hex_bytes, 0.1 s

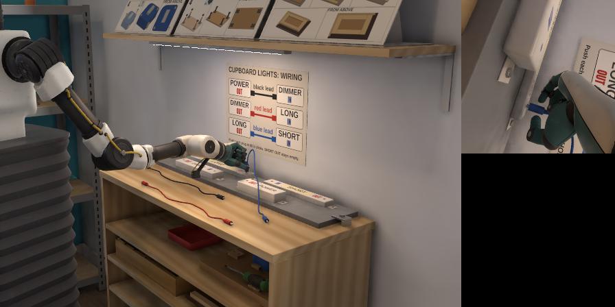R 65 516 1916, 88 47 8, -8 -2 100, 13, tips 16 26 107, 17 65 108, 6 44 67, -10 41 59, -22 39 53. Base. Camera 568, 0 24 97, 100 0 0

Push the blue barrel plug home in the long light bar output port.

7FD8027FB800800800E148008008008008008008007FF821800807814800800800800800800
